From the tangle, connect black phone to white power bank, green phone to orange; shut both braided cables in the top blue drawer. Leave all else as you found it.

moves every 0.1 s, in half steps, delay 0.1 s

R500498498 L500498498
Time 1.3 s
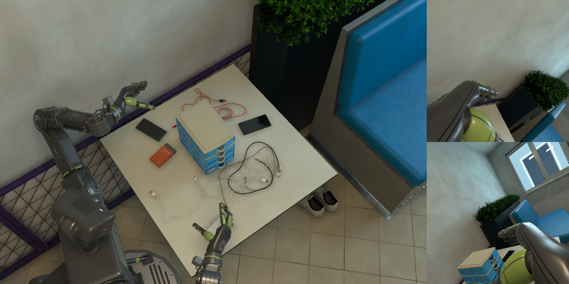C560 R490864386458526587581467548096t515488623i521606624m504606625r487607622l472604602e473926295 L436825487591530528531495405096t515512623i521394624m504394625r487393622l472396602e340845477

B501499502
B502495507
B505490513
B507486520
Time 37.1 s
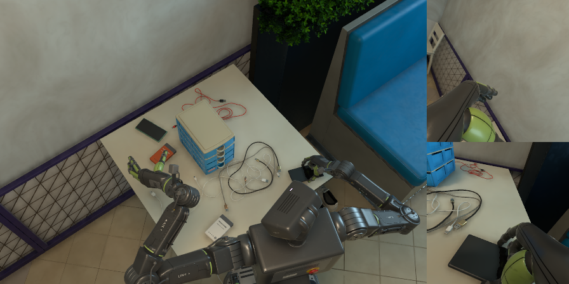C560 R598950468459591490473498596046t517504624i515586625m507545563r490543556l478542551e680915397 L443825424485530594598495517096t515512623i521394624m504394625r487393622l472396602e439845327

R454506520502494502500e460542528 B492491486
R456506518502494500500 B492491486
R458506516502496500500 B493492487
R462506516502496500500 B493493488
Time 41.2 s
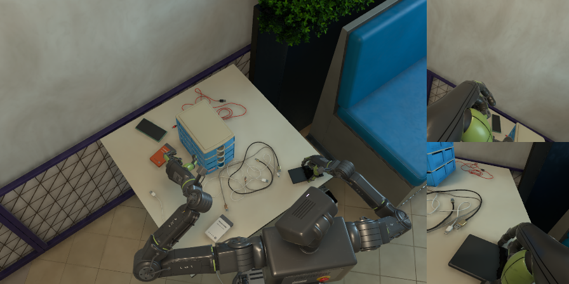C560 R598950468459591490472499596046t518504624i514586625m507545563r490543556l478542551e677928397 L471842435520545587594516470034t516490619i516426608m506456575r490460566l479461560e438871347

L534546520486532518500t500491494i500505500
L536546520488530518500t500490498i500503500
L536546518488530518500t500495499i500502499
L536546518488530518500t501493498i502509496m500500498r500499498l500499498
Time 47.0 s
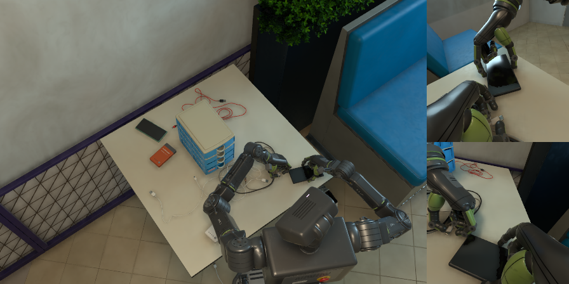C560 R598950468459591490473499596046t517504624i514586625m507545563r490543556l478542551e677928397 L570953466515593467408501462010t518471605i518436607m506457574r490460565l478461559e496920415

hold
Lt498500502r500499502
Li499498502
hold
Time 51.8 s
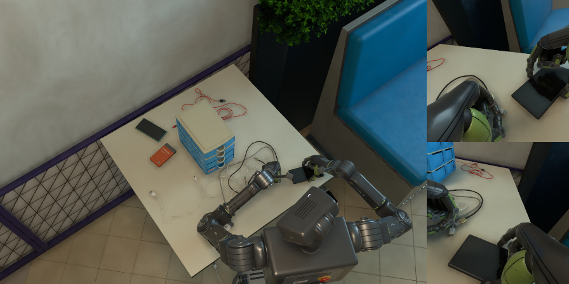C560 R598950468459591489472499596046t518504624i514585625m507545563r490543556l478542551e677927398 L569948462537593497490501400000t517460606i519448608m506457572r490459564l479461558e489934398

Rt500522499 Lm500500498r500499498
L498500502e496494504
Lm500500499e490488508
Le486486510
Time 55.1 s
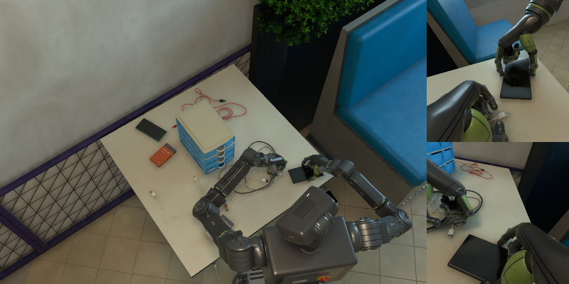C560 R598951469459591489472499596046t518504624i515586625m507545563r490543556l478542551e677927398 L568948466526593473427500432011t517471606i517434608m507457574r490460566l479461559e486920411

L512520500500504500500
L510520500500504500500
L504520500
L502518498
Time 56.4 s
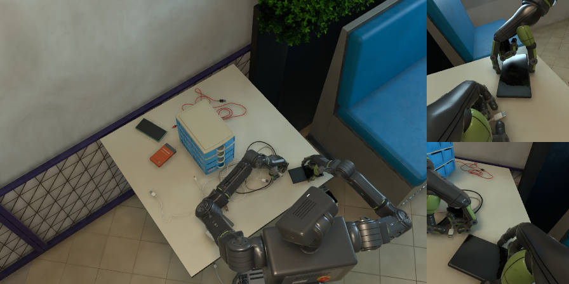C560 R598950469459591489472499596046t518504624i515586625m507545563r490543556l478542551e677927398 L570953467525593473425501433010t518471606i518435608m507457574r490460566l479461559e488922411

Li500505500
Li500505500
Lt499498500i500505500
Lt499502500i501505500
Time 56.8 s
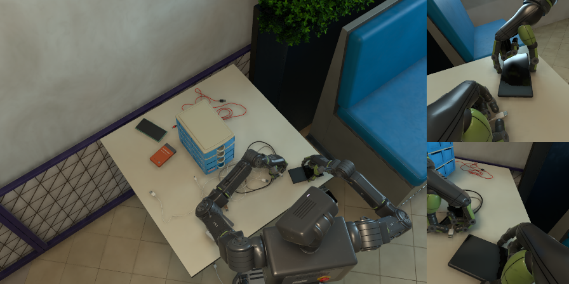C560 R598950469459591489472499596046t518504624i515586625m507545563r490543556l478542551e677927398 L570953467525593473425501433004t519468606i518440608m507457574r490460566l479461559e488922411

Lt499503500i500505500
Lt499499499i500502499m500500499
L496506498t500495498i501503498m500500497r500500498l500500498
Lt500492498i501504497r500500497l501500497
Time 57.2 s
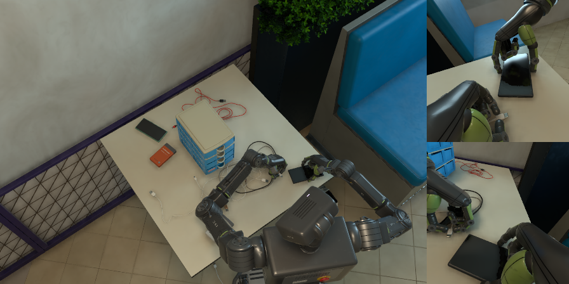C560 R598950469459591489472499596046t518504624i515586625m507545563r490543556l478542551e677927398 L570953467525593473425501433003t518469606i519446608m507457574r490460566l479461559e488922411

Li501505497m500500497
Lt500493497i501506497m500500497r500500497l501499497
Lm500500497r500500497
Lm500500497l500500498
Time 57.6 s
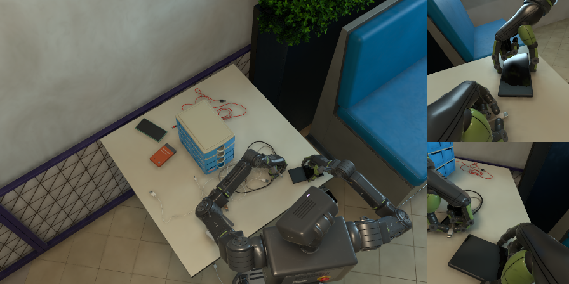C560 R598950469459591489472499596046t518504624i515586625m507545563r490543556l478542551e677927398 L570953467525593473425501433001t518466606i519444608m507456571r490460563l479461556e488922411

Lm500500497r500500497l500500498
L498502498
L498496498m500500497r500499497l500499498
L498492498500492500500
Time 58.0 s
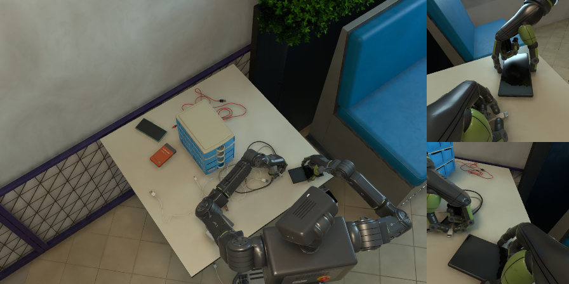C560 R598950469459591489472499596046t518504624i515586625m507545563r490543556l478542551e677927398 L570953467525593472425500433001t518466606i519444608m507456567r490460560l479460553e488922411

L500492496500480500500t500494498m500500497r500499498l500499498
L500494494500472500500t500496499i500504498m500499498r500499498
L500496492500468500500t500497499m500499500r500499499l500499500
L500498490500466500500m500500502r500499501l500500501
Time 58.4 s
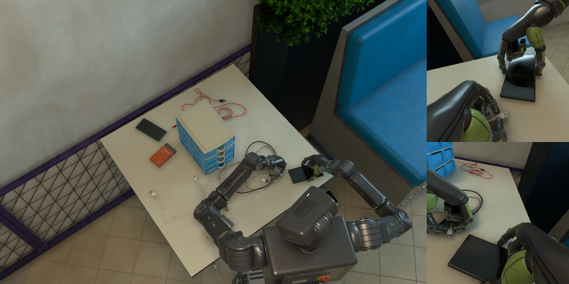C560 R598951469459591489472499596046t518504624i515586625m507545563r490543556l478542551e677927398 L570952467529593476437500423001t518466606i519444608m507456563r490458557l478459551e487923409

L500498490500464500500
L500498490500464500500m500500502l501501502
L502498490500464502500r500500501
L502498490500464502500
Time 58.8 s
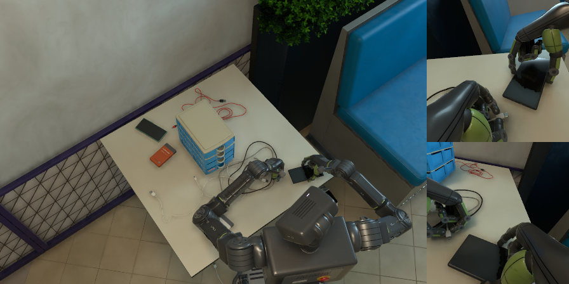C560 R598951469459591489472499596046t518504624i515586625m507545563r490543556l478542551e677927398 L570952465534593483456500410001t518466606i518444608m507456566r490458558l478459553e485926404

L502498490502466500500
L502500490502466500500
L504498490500464500500
L504498490500464500500e522516492
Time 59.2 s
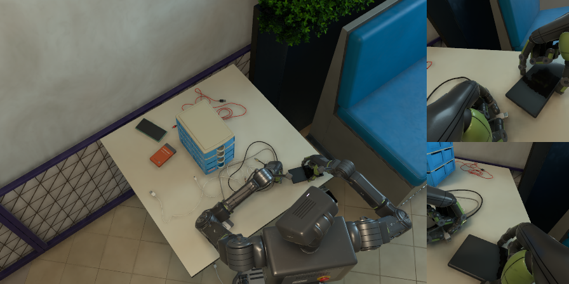C560 R598950469459591489472499596046t518504624i515586625m507545563r490543556l478542551e677927398 L571952464537593493481500402001t518466606i518444608m507456566r490458559l479460554e488931401

L502500490500464502500
L502500490500466502500
R498498500 L496500500500500500500
hold
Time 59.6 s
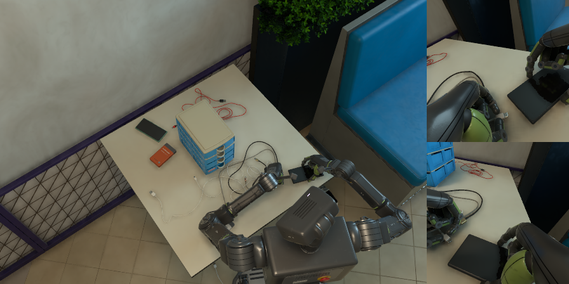C560 R598950469459590489472499596046t518504624i515586625m507545563r490543556l478542551e677927398 L571951463537593500500500400001t518466606i519444608m507456566r490458559l479460554e491933400

hold
hold
hold
L498498500500500500500
Le494492506
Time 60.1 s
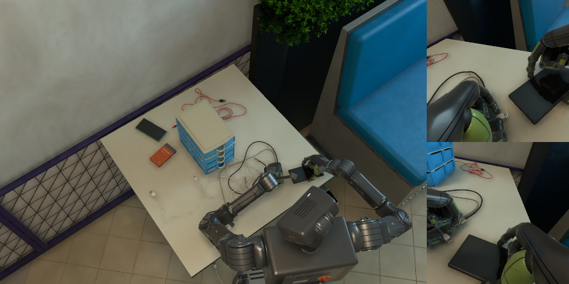C560 R598950469459591489472499596046t517504624i515586625m507545563r490543556l478542551e677927398 L571951463538593501500501400001t518466606i519444608m507456566r490458559l479460554e491933399

Le490486512
Rt500513500 Le486484512
hold
hold
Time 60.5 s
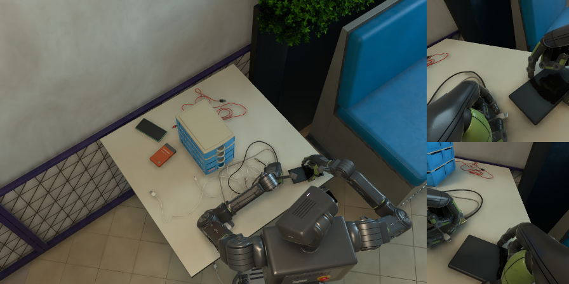C560 R598950469459591489472499596046t517504624i515586625m507545563r490543556l478542551e677927398 L571951463537593501500501400001t518466606i519444608m507456566r490458559l479460554e489931401

hold
hold
hold
Le486482514
L500496500e472458530
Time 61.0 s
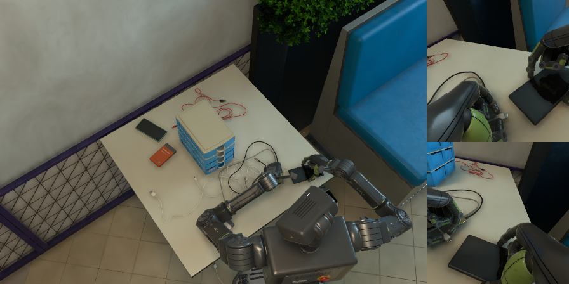C560 R598950469459591489472499596046t517504624i515586625m507545563r490543556l478542551e677927398 L571951463538593500500500400001t518466606i519444608m507456566r490458559l479460554e489931402

Le466444536
Le468438536
Le472438536
L498496500e478438534
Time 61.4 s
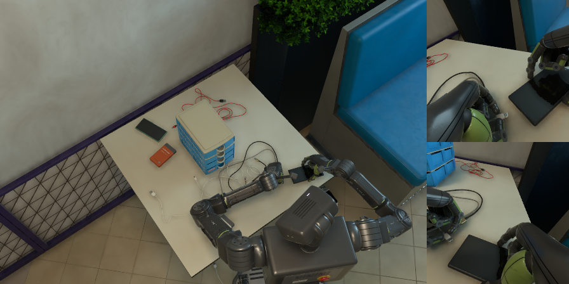C560 R598950469459591489472499596046t517504624i515586625m507545563r490543556l478542551e677927398 L571951463537593500500500400001t518466607i519444608m507456566r490458559l479460554e483920408

L500496500502500498500e482436532
L498496500e486432532
Rt501513500i500488500 Le492446524
hold
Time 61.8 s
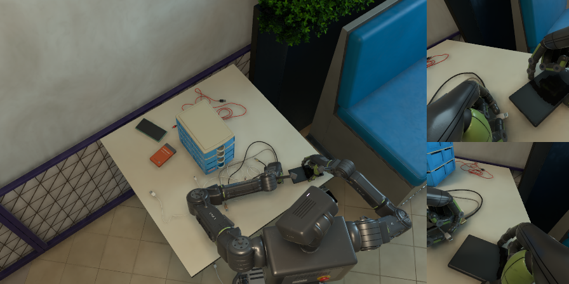C560 R598950469459591489472499596046t517504624i515586625m507545563r490543556l478542551e677927398 L571951463538593501500501400001t518466607i519444608m507456566r490458559l479460554e479907416

hold
hold
L500496498500498500500
L500498494500488500500
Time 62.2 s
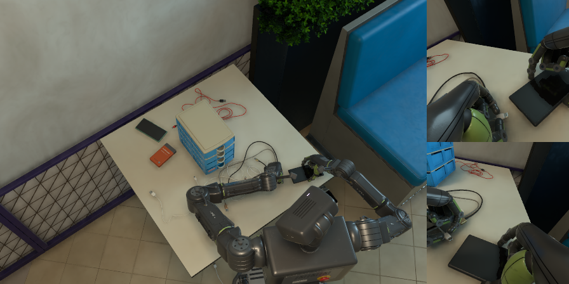C560 R598950469459591489472499596046t517504624i515586625m507545563r490543556l478542551e677927398 L571951463538593501500501400001t518466607i519444608m507456566r490458559l479460554e479903417

L502498490500478500500
L504498490500472500500
L504500490498470502500e530514510
L504502490498474500500e528510510
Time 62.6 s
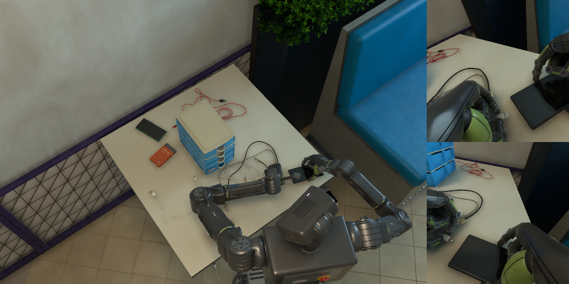C560 R598950469459591489472499596046t517504624i515586625m507545563r490543556l478542551e677927398 L572951462537593506517500401001t518466607i519444608m507456566r490458559l479460554e482906417

L504504492500480500500
L502508496500488500500
L502510498
hold
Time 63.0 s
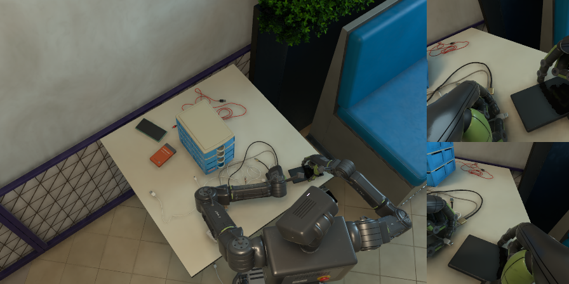C560 R598950469459591489472499596046t517504624i515586625m507545563r490543556l478542551e677927398 L573953461536593510529499404001t518466607i519444608m507456566r490458559l479460554e487909419

L498502498
Lt500496498
Lt500495498i501505498l500500499
R498500498t501517499i501486499 L500500498500502502500t500493497i501507497m500500499r499500499l500499499
R498504498t501523499i501480499 L506500502500514504500t501490495i502509495m500500498r499500498
R498506498t501524498i501479498 L512498506500526506500t501488494i502511493l500499499
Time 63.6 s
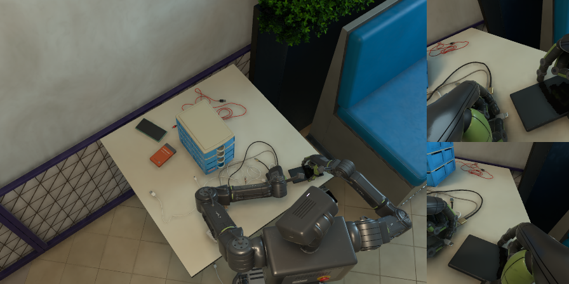C560 R598950469459591489472499596046t518504624i515586625m507545563r490543556l478542551e677927398 L573953461535593510528500404001t517466606i519444608m507456566r490458559l479459553e487909419

Rt501522499i502479498 L514496508500528506500t501490495i502510494m500499498r500499498l500499498
L514496506500524504500i500509495
L510496504500514502500t500495498i498505497m500499498r500499498
R498506498 L506498502
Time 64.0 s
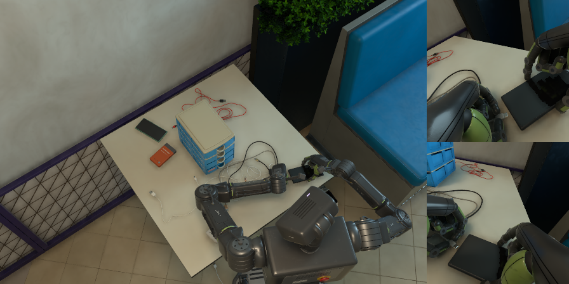C560 R598950469459591489472499596045t518504624i515586625m507545563r490543556l478542551e677927398 L576953463533594504509501400001t517466607i519444608m507455563r490457556l478458551e487906420

L504498500i501506497
L504498500t501494497
hold
L500496500
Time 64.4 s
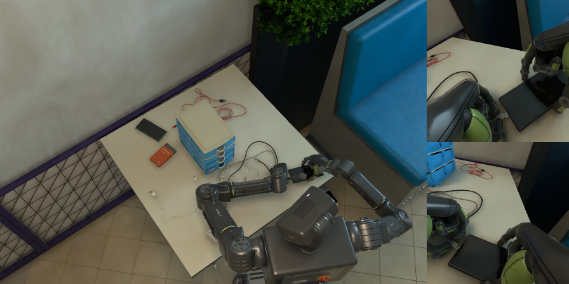C560 R598950469459591489472499596046t518504624i515585625m507545563r490543556l478542551e677927398 L577953463533594503509501400002t517466607i519444609m507454562r490457556l478458551e488906421

L500494500t501493497i501507496
L500494500t502492496i502508495
L500494500t501494497i501506496
hold
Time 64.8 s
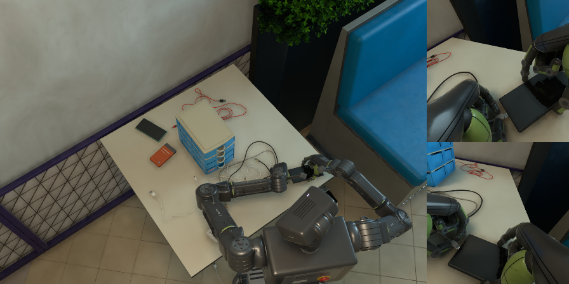C560 R598950469459591489472499596046t518504624i515585625m507545563r490543556l478542551e677927398 L577952463533594503509501400001t517466607i519444609m507454562r490457556l478458551e488906421

L500498500500502496500
L498502502500502494500i501506497
L498504502500500494500
Rt499522499 L498502502
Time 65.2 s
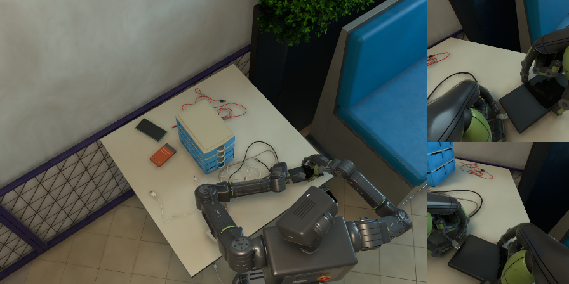C560 R598950469459591489472499596046t518504624i515585625m507545563r490543556l478542551e677927398 L577952463535593503508500400001t516466607i518444609m507454562r490457556l478458551e487906420

L498500502500500496500e496496500
L498500502500498496500
L498500500500490498500
L500500496500480500500
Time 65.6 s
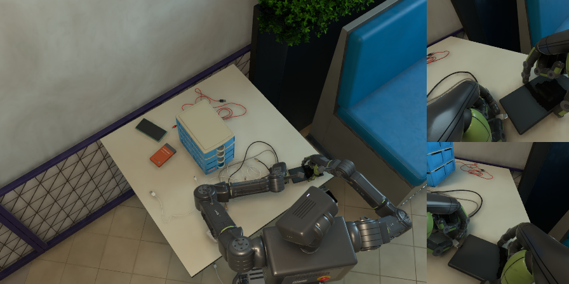C560 R598950469459591489472499596046t518504624i515585625m507545563r490543556l478542551e677927398 L577953464538593504510500400001t516466606i518444609m507454562r490457556l478458551e486906420

L502498496502476500500t502493497i501507496
L502498494500476500500i501508495
L502498494500478500500t503491496i502509495
L504498494500478500500t502490495i502510494
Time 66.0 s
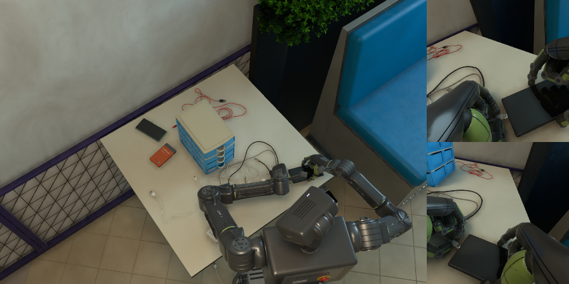C560 R598950469459591489472499596046t518504624i515585625m507545563r490543556l478542551e677927398 L577952463537593510526500403001t516466606i518444609m507454562r490457556l478458551e490909420

L504498494500484500500t502489494i502511493
L506500496500492500500t503488494i503512493
L508500496500496500500
L508498496500496500500
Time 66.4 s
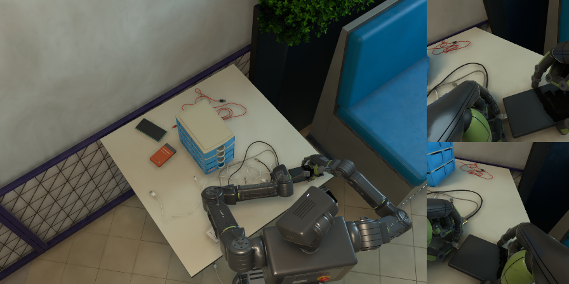C560 R598950469459591489472499596046t518504624i515585625m507545563r490543556l478542551e677927398 L577953463535593513535500406001t516466606i518444609m507454562r490457556l478458551e493911420

L508498498500500500500
L508500500500504500500e502492504
L506500500500506500500
L506498498
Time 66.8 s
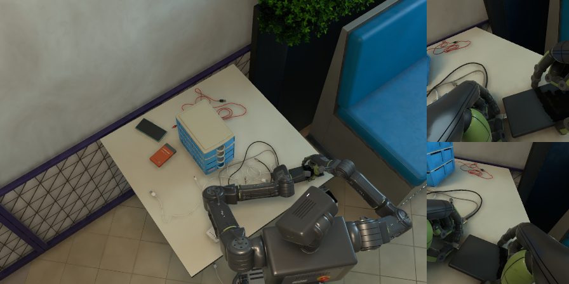C560 R598950469459591489472499596046t518504624i515585625m507545563r490543556l478542551e677927398 L578953463535593514536500407001t516466606i518444609m507454562r490457556l478458551e494911421

hold
hold
Rt500528497i503475497 Lt503486493i503514491m500501501
Rt501538494i504465494 L508498498t503481489i504518487
R494508496t501540493i504464493 L508498500500504500500t504480488i505519486
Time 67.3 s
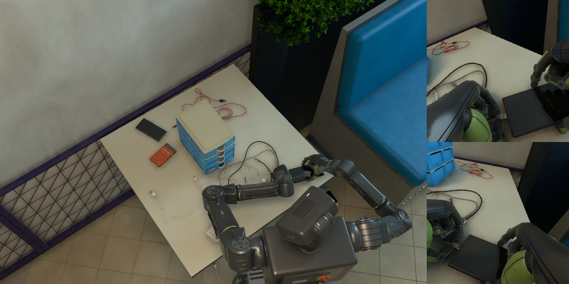C560 R599950469459591489472499596046t518504624i515585625m507545563r490543556l478542551e677927398 L578953463535593513535500406001t516465606i518444609m507455562r490457556l478458551e494910421

Ri504463492 L510498500
R490506496t501538493 L510498500
L512498500500500498500
R488508494 L514498500
